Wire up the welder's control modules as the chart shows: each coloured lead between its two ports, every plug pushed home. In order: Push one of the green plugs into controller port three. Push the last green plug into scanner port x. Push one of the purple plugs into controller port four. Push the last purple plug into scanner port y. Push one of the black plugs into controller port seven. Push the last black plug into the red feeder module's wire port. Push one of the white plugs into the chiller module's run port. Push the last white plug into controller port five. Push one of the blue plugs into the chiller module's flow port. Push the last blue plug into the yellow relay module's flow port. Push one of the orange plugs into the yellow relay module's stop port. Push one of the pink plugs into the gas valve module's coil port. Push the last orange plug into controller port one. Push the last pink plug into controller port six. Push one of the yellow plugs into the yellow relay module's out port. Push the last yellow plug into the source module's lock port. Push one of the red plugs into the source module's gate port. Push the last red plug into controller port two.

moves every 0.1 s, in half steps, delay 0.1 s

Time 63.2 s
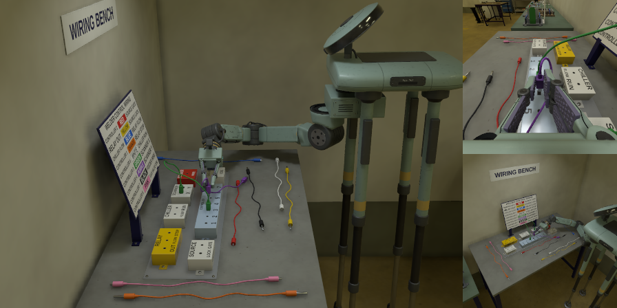C522 R473692662495541409400501506014e518696793

hold
hold
R502518494
R503532488
R501524490
hold
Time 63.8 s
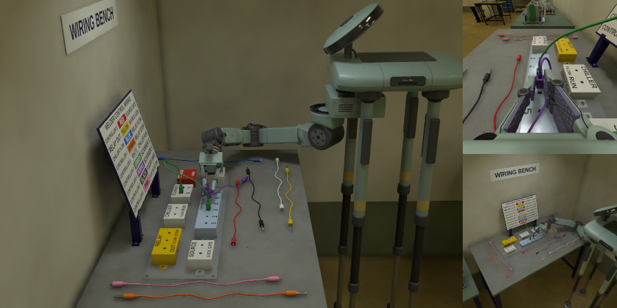C522 R474697660495541409400500506014e518698792

hold
hold
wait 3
R500502500
R502506501499498502500
R502508501
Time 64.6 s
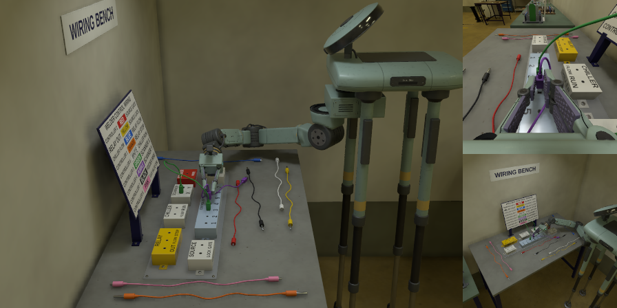C522 R474697660495541409400500506014e518698792

R500510500498500499500
R500510500
R500512500
R500512500
R500514500
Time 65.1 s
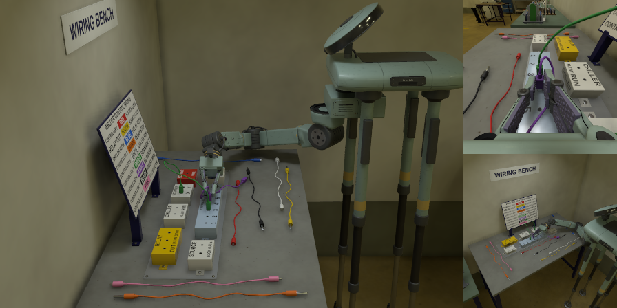C522 R474699661495540408400500505014e519701792

R500516500
R500516500
R501520498
R501524498
R499526498
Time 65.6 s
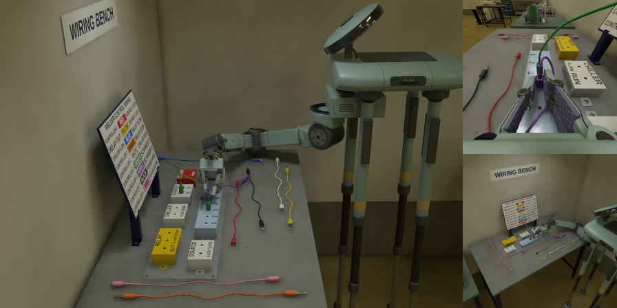C522 R474702661495539408400500506014e520704793

R501524498
R501528498
R501530498
hold
hold
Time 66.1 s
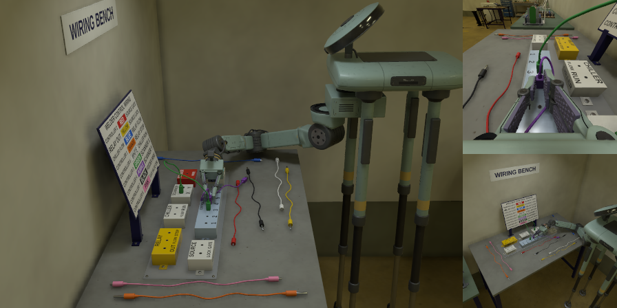C522 R474702661494537407400499506014e520705793

R500514500504498499500
R502502501500498500514
R501500502
hold
R496502501500500500500
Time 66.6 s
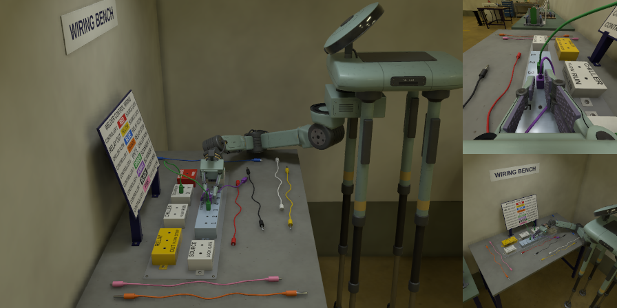C522 R474701661495537407400498505022e520705793

R496502499
hold
hold
hold
R498502499e499490504
R498502499500500500500e498482506
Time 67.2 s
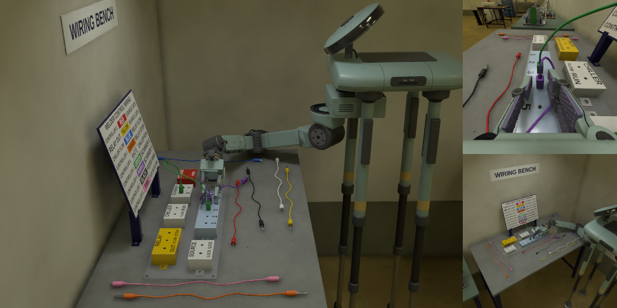C522 R474701661494537407400498505028e520705793

Re499476510
hold
hold
hold
hold
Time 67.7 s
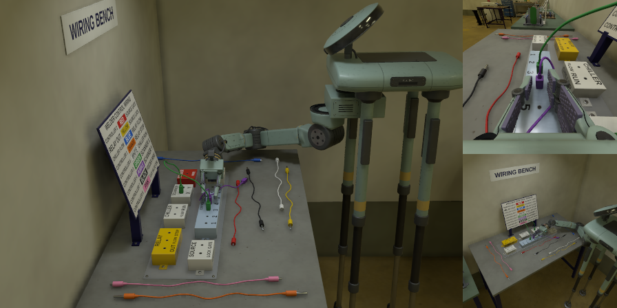C522 R474701661494537407400498505028e520701794

hold
R500500500
Re498474508
Re497456512
Re499460512
hold
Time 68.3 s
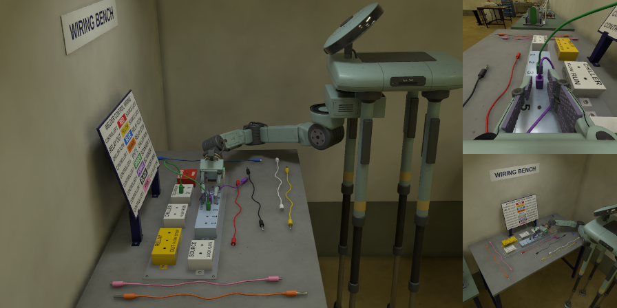C522 R474701661494537407400498505028e520697796

hold
hold
R501490525501500498500
R502476552503500497500
R502458575507504498500
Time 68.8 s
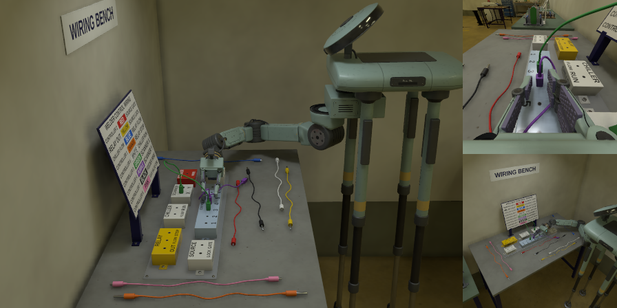C522 R474699666495538408400499505028e522693800

R502446588511506499500
R500446602519508499500
R497454613528512497500
R496464624533514495500
R498478624533516493500
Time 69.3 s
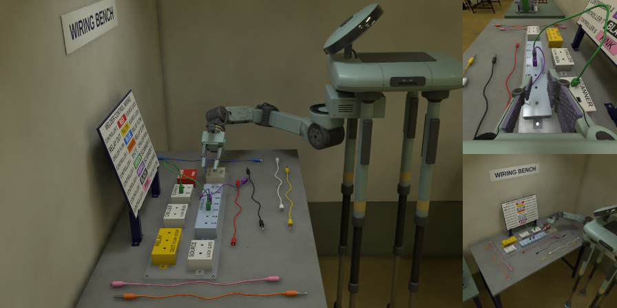C522 R474686695487555418401499515028e537676814

R497488630533516493500
R498496626531514492500
R496500632534516491500
R497504634534516489500
R496504632532516488500e549446510
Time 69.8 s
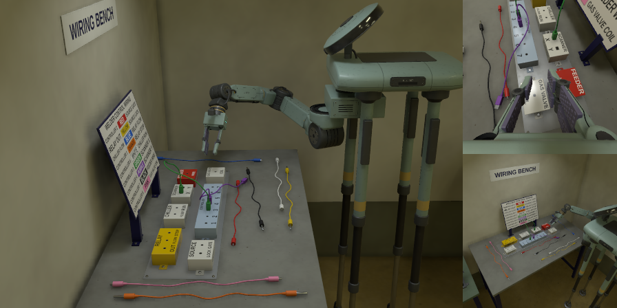C522 R473685731481578441405499530028e554662821

R497504630532516488500e543448504
R499506622530514488500e534454499
R498508610526512489500
R497506584521510491500
R499504562517508492500
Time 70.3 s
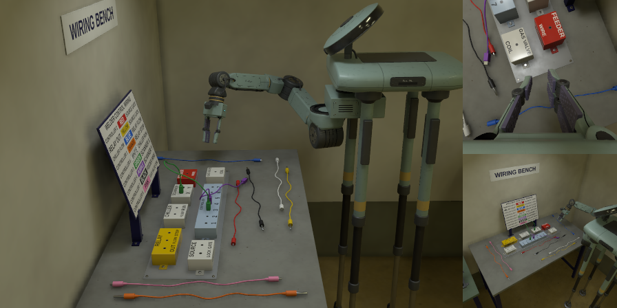C522 R473686760483591462409500541028e562653822

R499502533
hold
hold
hold
R500500500
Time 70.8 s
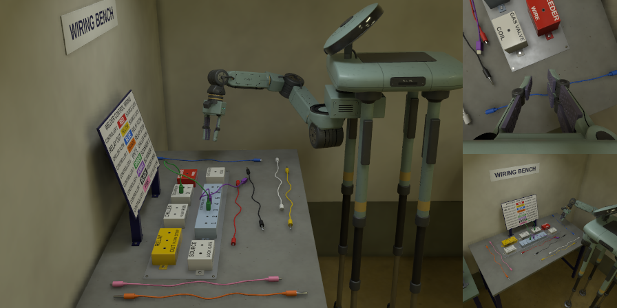C522 R473686766484593467410500543028e563650821

hold
B499503500
B496507500
B494513500
B491518500
B489522501
